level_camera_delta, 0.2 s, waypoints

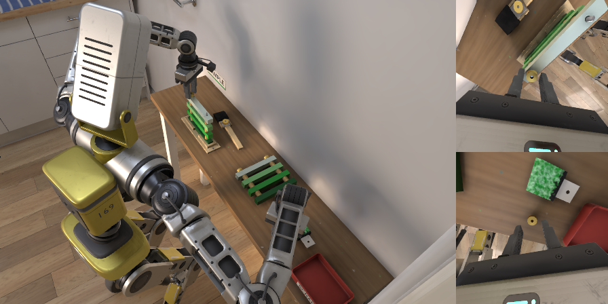R 184 924 471, 0 100 0, 88 0 -47, 38. L -121 807 992, 0 100 0, -48 0 -88, 30. Base. Camera 973, 2 76 65, 100 -2 0

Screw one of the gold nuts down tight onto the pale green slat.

R500500500 L500500500500498500500 B500500500
